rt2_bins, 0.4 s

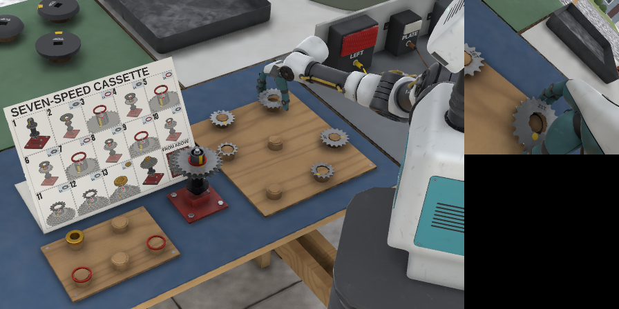R 418 -701 39, 1 -1 -100, 80 -60 2, 84, tips 15 -3 125, 24 96 126, 6 96 125, -9 40 60, -21 39 54. Base. Camera 120 1005 1296, 18 -74 -65, -97 -26 3

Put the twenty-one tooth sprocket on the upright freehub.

0 128 129 135 128 128 128 71 128 128 128 128 128 128 128 128 128 127 129 128 128 130 126 128 128 128
